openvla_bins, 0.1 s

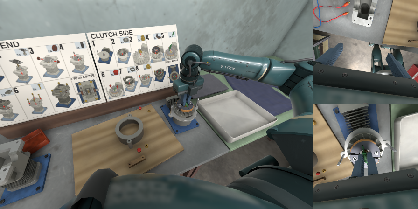R 129 -11 548, 7 69 72, 93 -30 20, 10. L -407 98 161, 0 71 70, 93 -26 27, 110. Base. Camera 1310, 0 -71 -70

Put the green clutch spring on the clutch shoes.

128 127 127 127 128 128 46 128 128 128 128 128 128 255 128 128 128
